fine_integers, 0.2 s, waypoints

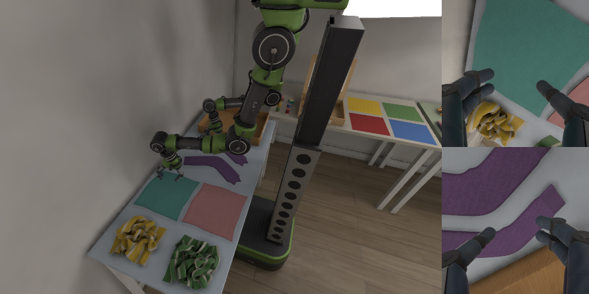R 398 -33 928, 21 -7 -97, 93 -30 23, 54, tips 0 -36 146, 12 35 147, -12 35 147. L 488 328 928, 28 10 -95, -90 -31 -30, 58, tips 0 38 146, 12 -37 147, -12 -37 147. Base. Camera -19 896 1760, 27 -70 -66, -93 -36 0
39783,-3344,92831,23860,17375,1980,5421,0,-3588,14555,1152,3542,14659,-1151,3542,14659,48781,32782,92838,-23437,16734,-2474,5767,0,3794,14594,1151,-3683,14693,-1152,-3683,14693,0,0,0

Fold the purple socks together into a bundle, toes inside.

36590,-3885,92774,24549,16747,1740,4437,0,-2788,14355,1152,2942,14559,-1152,2942,14559,49568,27204,92854,-23748,16626,-2385,4770,0,3394,14494,1152,-3383,14593,-1152,-3383,14593,8,11,1
